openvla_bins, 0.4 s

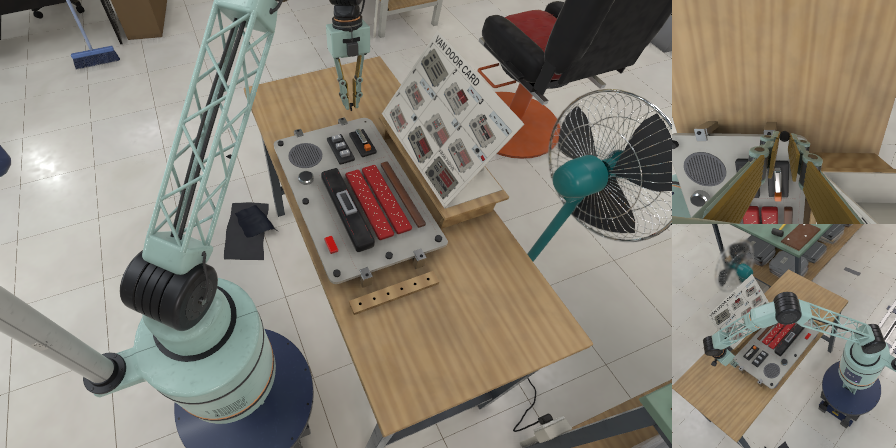R 50 -414 1407, 7 74 67, 97 -20 12, 18. Base. Camera 1036, 0 -57 -82

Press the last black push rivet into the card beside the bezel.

143 139 120 191 163 183 12 128 128 128
